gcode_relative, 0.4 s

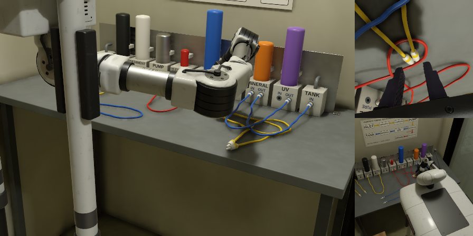R 709 -168 64, 13 47 -87, -96 29 1, 30. Base. Camera -470 -717 479, 81 46 -36, 51 -86 4

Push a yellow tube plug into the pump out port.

G91 G1 X-5.6 Y-10.9 Z-20.3 A-1.0 B8.5 C1.4 S15.8
